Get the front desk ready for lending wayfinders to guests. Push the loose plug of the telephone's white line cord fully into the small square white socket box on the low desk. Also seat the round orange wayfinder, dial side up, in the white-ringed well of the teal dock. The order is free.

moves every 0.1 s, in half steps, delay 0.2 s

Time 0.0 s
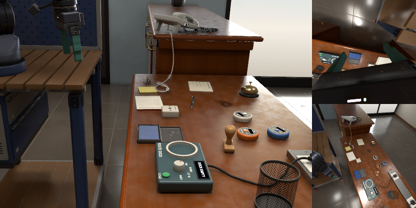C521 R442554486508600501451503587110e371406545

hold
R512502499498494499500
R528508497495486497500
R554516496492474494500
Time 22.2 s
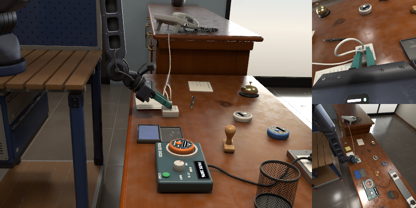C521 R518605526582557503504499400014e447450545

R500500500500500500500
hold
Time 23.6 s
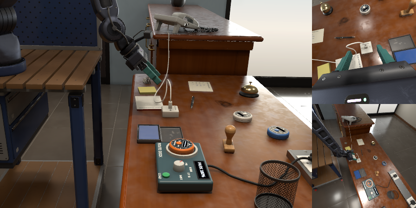C521 R506579526568574503504500400074e419425548

R496484498e477490492
hold
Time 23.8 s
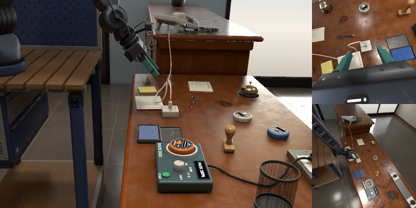C521 R505574525564577502504499400074e411420547

hold
hold
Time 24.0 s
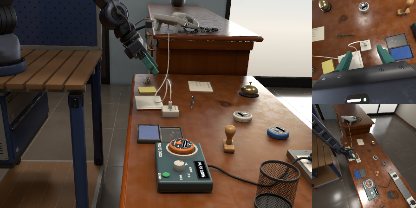C521 R505573525562578502504499400074e409419546

hold
hold
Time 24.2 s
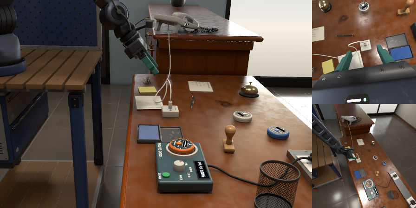C521 R505573525562578502504499400074e408419546

hold
hold
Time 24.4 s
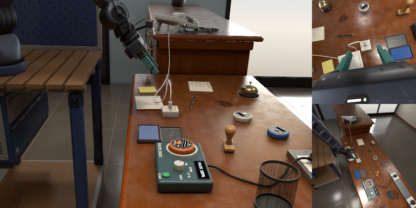C521 R505573525562578502504500400074e409419546

hold
hold
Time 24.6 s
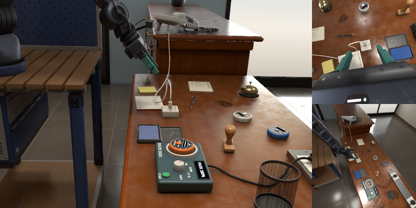C521 R505573525562578502504500400074e409419546

hold
hold
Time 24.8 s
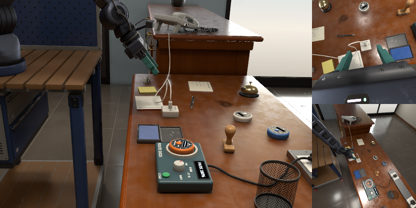C521 R505573525562578502504500400074e409419546

hold
hold
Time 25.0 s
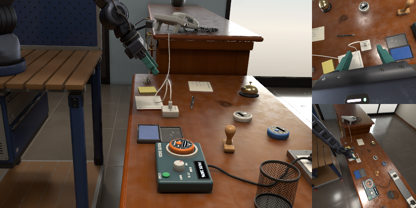C521 R505573525562578502504500400074e409419546

hold
hold
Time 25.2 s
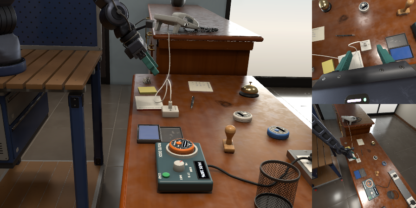C521 R505573525562578502504500400074e409419546

hold
hold
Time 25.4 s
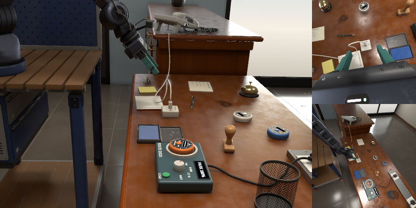C521 R505573525562578502504500400074e409419546

hold
hold
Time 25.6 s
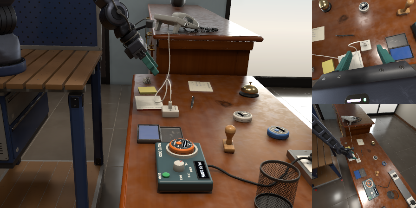C521 R505573525562578502504500400074e409419546

hold
hold
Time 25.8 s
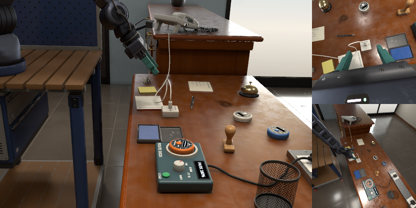C521 R505573525562578502504500400074e409419546

done
